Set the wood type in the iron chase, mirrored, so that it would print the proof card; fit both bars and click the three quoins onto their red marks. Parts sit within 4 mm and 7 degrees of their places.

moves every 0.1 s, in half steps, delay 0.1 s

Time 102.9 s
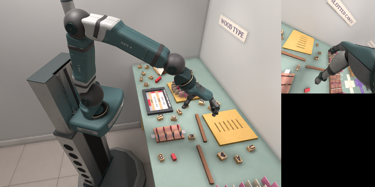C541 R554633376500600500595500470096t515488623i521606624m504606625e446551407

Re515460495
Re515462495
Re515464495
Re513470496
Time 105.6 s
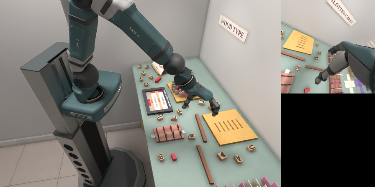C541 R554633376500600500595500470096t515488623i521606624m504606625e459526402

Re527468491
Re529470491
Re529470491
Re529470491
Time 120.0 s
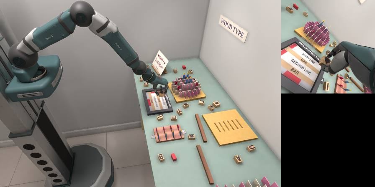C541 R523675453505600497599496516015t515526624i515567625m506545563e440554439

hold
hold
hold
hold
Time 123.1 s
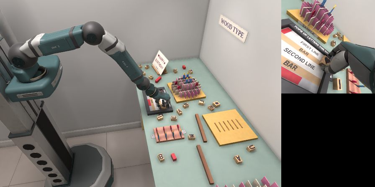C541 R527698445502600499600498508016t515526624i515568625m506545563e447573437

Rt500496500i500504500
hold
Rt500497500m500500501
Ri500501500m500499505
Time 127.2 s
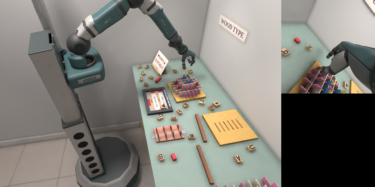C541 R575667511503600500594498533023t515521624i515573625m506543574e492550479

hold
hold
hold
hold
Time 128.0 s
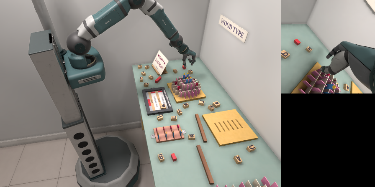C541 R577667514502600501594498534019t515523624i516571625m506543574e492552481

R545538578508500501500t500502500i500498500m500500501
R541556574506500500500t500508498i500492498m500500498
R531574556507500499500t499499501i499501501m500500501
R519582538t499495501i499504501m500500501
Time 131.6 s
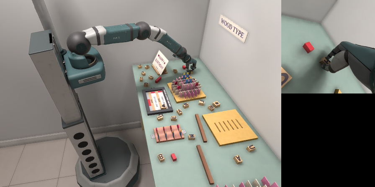C541 R589699540507600496586496551008t516531624i516563625m507544568e498596493

R496502505482470486500t500505499m500500499
R497502503483470484500
R495502502482472481500t500504499
R495502502482472481500t500503499i500496499
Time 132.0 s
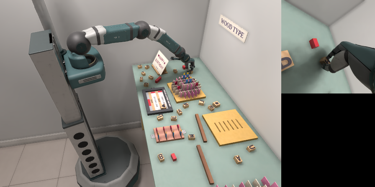C541 R589699540520597485572496569008t515531624i515563625m507544567e498595494

R496502500483472480500t500502500i500497500m500500501
R496502500485474479500t500502500i500498500m500500502
R496504500486476477500t500501500m500500503
R496504500484476476500
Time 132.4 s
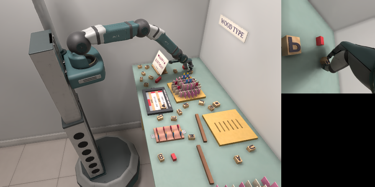C541 R589699540538590479556496583009t515530624i515564626m507544568e497593495

R494504500485476474500i500498499m500500502
R494504500487478473500
R496504500489482476500m500500502
R496504500491486481500i500499500
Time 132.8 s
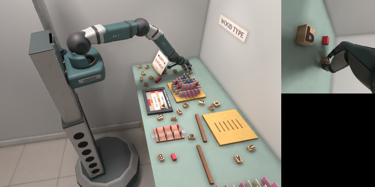C541 R588700540556580478541497591009t515530624i515564625m507544570e497592496

hold
R500502500500498496500
R501500498
R501500498500500500500
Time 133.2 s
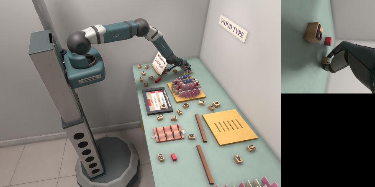C541 R588700540566572479533497594009t515530624i515564626m507544572e497593496

Rt500501500
Rt500501500i500499500
Rt500499500i500501500
Rt500497500i500504500
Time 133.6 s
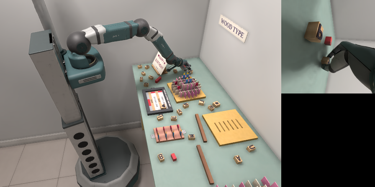C541 R588700540566572479533497594009t515530625i515564626m507544572e497593496

Rt500496500i500504500
hold
Rm500500501
Rm500500502
R500498500
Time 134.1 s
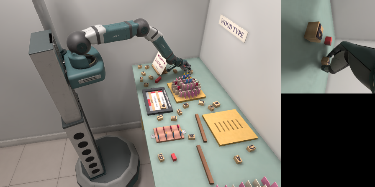C541 R588700540566572479533497594015t515526625i515568626m507544572e497593496

R500488494
R501474487500502500500m499500501
R503456484i500499500
R503436484500502500500
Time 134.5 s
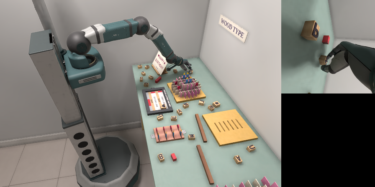C541 R588696538566572478534497594015t515526625i515569626m506544574e497590496

R502408490
R502384496t500495500i500504500
R501372498t500493500i500507500
R501372498
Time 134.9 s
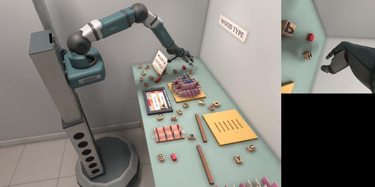C541 R588676537566571478535497594019t515523625i515570626m506544574e495573494

R502370496501502503500
R502370496
R499372497502502501500
R495378496506504502500
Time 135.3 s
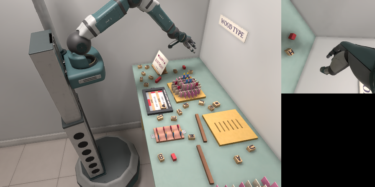C541 R588648537566572478536497593025t515519624i515575626m506544574e489552490

R482418486519516512500
R465460475533528520500
R458486471542536524500
R458494471544538525500
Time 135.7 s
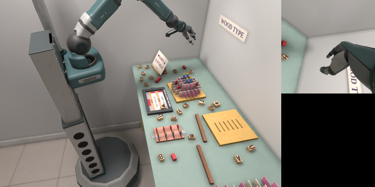C541 R582633533555582482550485586025t515519624i515575626m506544574e481539486

R460496472542538524500
R461498473543538522500
R465498475543538522500
R467500475543538522500
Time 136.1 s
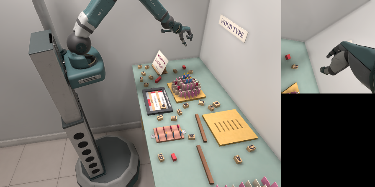C541 R573633528537593498574472561025t515519624i515575626m506544574e476532482

R471500477543538522500
R474500478543538522500
R481500483543538522500
R487502486543538522500
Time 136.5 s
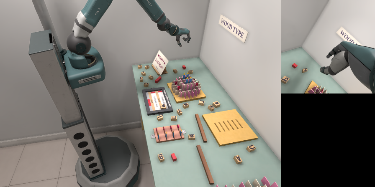C541 R566633525524595520592471528025t515519625i515575626m506544574e473528478

R496502490543540522500
R509502495543538520500
R533504509543538520500
R558506522542536520500
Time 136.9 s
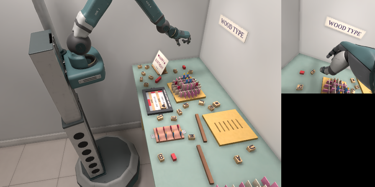C541 R566633524518588544598483493025t515519625i515575626m506544574e473528477

R585512536532528516500
R596522540522518509500
R566564528511508505500
R526606511
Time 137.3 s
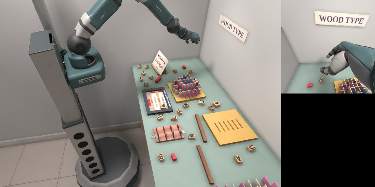C541 R582635532519579558596496474025t515519625i515575626m506544574e483538481

R504626500
R499628497
R499630497
R499628497
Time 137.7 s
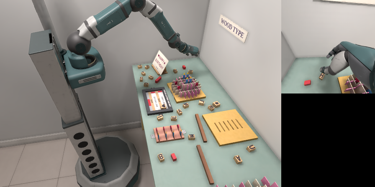C541 R585663533519579559596498473026t515519625i515575626m506544574e493556485

R501614498
R499598497
R499570497
R501542498
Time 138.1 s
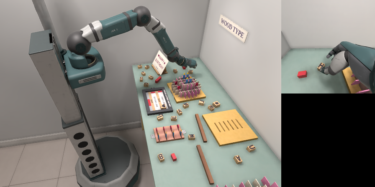C541 R585685533519579559596497473026t515519625i515575626m506544574e499575488

R501518498
R499506497500500500500
hold
hold
R506502507503500499500
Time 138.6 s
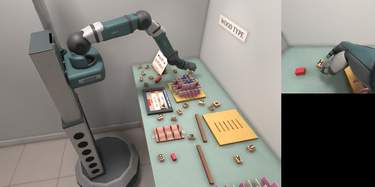C541 R585690533519579559596497473026t515519625i515575626m506544574e500580488

R512506514
R516512520505502498500
R517520522508502497500
R513526516
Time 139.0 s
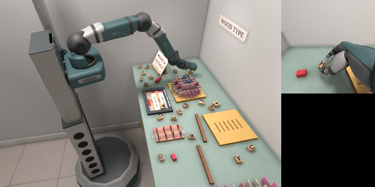C541 R587692536520577560596497472026t515519625i515575626m506544574e500584489

R508530508t500502500i500497500
R502524501t500507499i500493499m500500499
R500516500t500504500i500495500m501500500
R501508498t501507499i501492499m500500499
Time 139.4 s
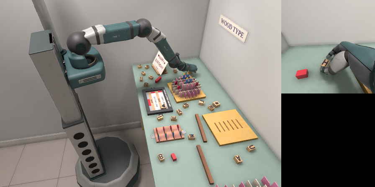C541 R589697538521576562596497472022t515521624i515572626m506544574e500591490

Rt500499500i500499500m500500501
R501502498t500499500
R500504500i499501500
R500502500495496502500
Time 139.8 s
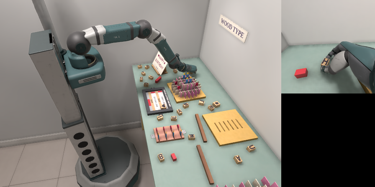C541 R589698538521576562596497472018t515523624i516569626m506543574e500593490

R501498503488492504500t500501500
R503496503479486504500
R503498503472480505500
R503498503470478505500
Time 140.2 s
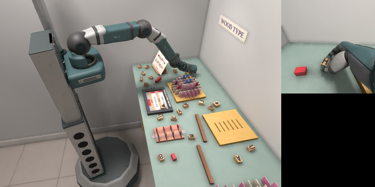C541 R589699538516581556597496477018t515523624i515570626m506543574e500592490

R502498505471476503500
R502496505471474503500
R502498505473474502500
R502498505474474500500
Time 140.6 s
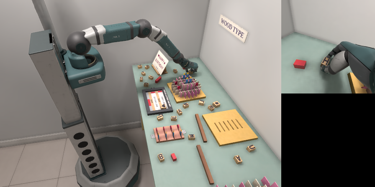C541 R589699539505592539600496496018t515524624i515570626m506543574e500592490

R500500504475472498500
R500498504476472496500
R500498504476472494500
R500498506476470494500
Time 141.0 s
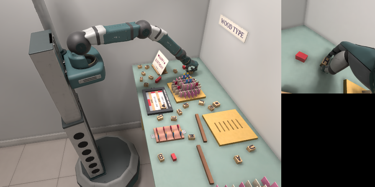C541 R589699539500598521599496517018t515524624i515570626m506543574e499593491

R498500506477470493500
R498500504480470491500
R498502504480472491500
R498502504480470491500
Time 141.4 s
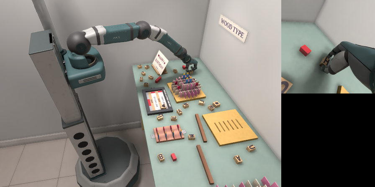C541 R589699539503600505592495539018t515524624i515570626m506543574e499595492

R498500504480470490500
R497500503483474489500
R497500503489480491500
R497500501493490495500
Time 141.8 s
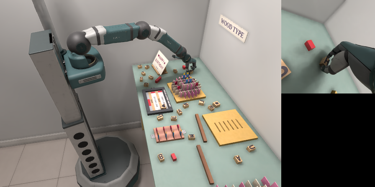C541 R589699539511599492581496558018t515524624i515570626m506543574e498595493

R500500500
hold
Rt500504500i500494500
hold
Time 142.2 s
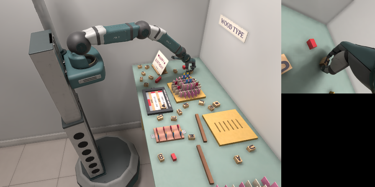C541 R589699539514598489579496562018t515524624i515570626m506543574e498595493

Rt500501500i500498499
Rt500507498i501492497m500500498
Rt501514497i502486496m500500497
Rt502519495i503483495m500500497
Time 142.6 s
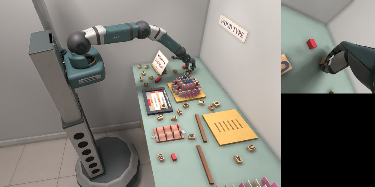C541 R589699539513599489579496562016t515525624i515567625m506544573e498595493

R500496500m500500497
R500480500t501519495i502483495m500500497
R499462497m500500497
R498446495m500500497
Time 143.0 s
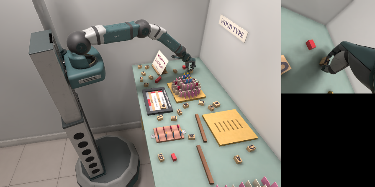C541 R589696539514599489579496561015t515526624i515567625m506544569e498593493

R499442493
R500460496t502518495m500500497
hold
Rm500500497
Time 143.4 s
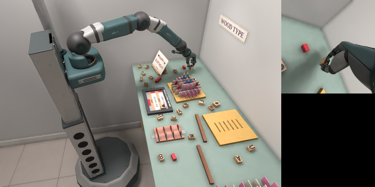C541 R589687538514598489579496561015t515526624i515567625m506544566e498583493

hold
R498498499
R499484497m500501499
R500466496500502500500
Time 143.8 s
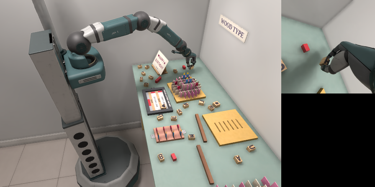C541 R588687538514598489579496561015t515526624i515567625m507544564e498582493

R496440483
R491418466499504502500
R482414445501508503500
R475424426501510503500
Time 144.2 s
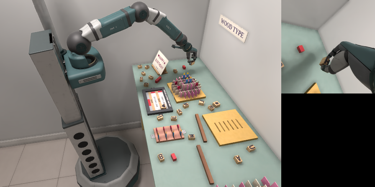C541 R588675535513598489580496560015t515526624i515567625m507545563e496570490

R467440413500512500500
R461454406500512500500
R455466401499514502500
R451474399499514502500
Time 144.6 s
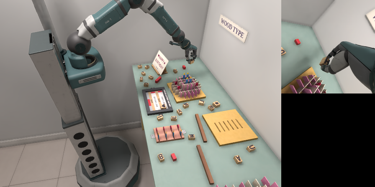C541 R581662518513599489585495553015t515526624i515567625m506545563e491551482

R449482398499516502500
R444488401501516503500
R439494403499516502500
R436498404499516502500
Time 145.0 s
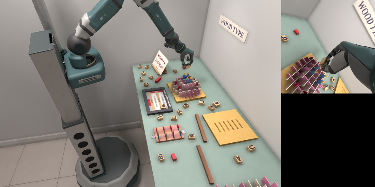C541 R568657495510599488591495542015t515526624i515567625m506545563e485538473

R433502407499516502500
R429508411499516502500
R425514414499516502500
R424520418500516500500
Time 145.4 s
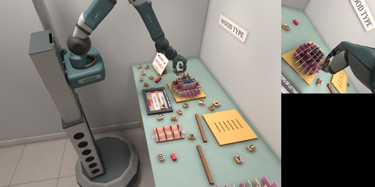C541 R553658476509599488595496531015t515526624i515567625m506545563e480531465

R421530424500516500500
R423542431499516502500
R427560441501514503500
R436574451499512502500
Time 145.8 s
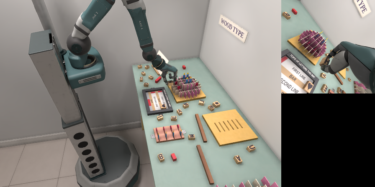C541 R536665461507599487598496520015t515526624i515567625m506545563e479529458

R450586464500510500500
R467588475500506500500
R482570486
R494546493
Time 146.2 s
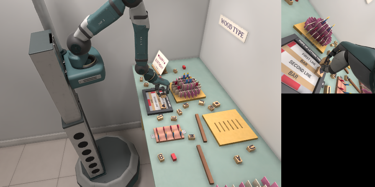C541 R527683455506599487599496514015t515526624i515567625m506545563e490542454

R497522497500500500500
R498508499
hold
hold
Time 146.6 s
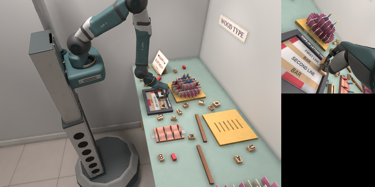C541 R526688454506599487599496514015t515526624i515567625m506545563e495548453

R499506497497498503500
R497514497496494505500
R499526497496496505500
R500532500
R500530500
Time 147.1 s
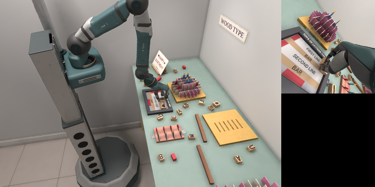C541 R526691454504599485599499517015t515526624i515567625m506545563e496550453

R500524500
R499518497
R499514497
R500510496
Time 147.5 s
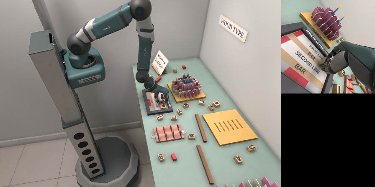C541 R526696453503599485599499517015t515526624i515567625m506545563e499556453

R500506494
hold
hold
hold
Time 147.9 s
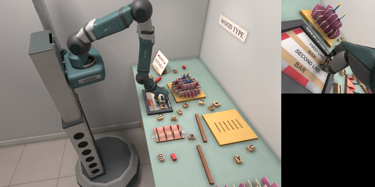C541 R526698452503599484599499516015t515526624i515567625m506545563e499557452

Rt501510498i502491498
Rt500499500i500499500
Rt500498500i500502500
Rt500496500i500504500
Rt500497500i500504500
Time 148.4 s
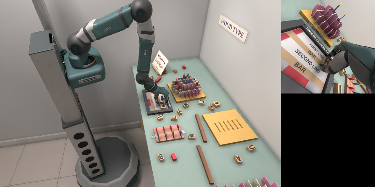C541 R526698452503599484599499516017t515524624i515568625m506545563e499557452

Rm500500501
Rm500499505
Ri500501500m500500506
R502490501m500500506
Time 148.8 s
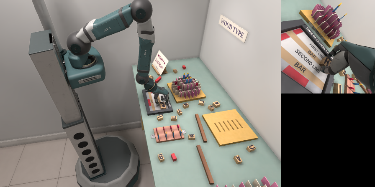C541 R526698452503599484599499516022t515521624i515572625m506544565e499557452

R503472499500502500500m500500506
R514462482504510500500m500500502
R534466456508522497500m500500502
R549478436512532496500m500500502
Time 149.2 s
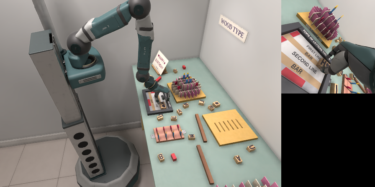C541 R527693451503599485599499513023t515521624i515573625m507544572e497552451

R553488425513536495500
R549496419513536495500
R546500415513536495500
R543500412511536494500
